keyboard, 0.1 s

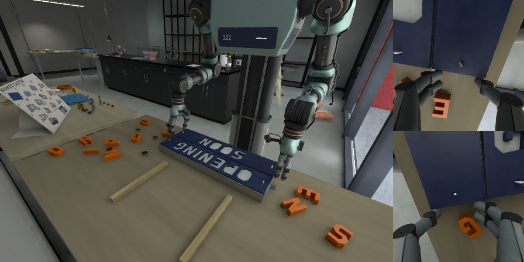R -82 430 826, 0 100 0, -70 0 -71, 59, tips 0 -39 145, 12 37 146, -12 37 146. L 329 429 521, 0 100 0, 48 0 88, 59, tips 0 39 146, 12 -37 147, -12 -38 147. Base. Camera 479, 1 46 89, 100 -3 0

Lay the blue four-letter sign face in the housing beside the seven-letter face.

R> a1 w1 L> d1 r1 s2 index 0 -1 0
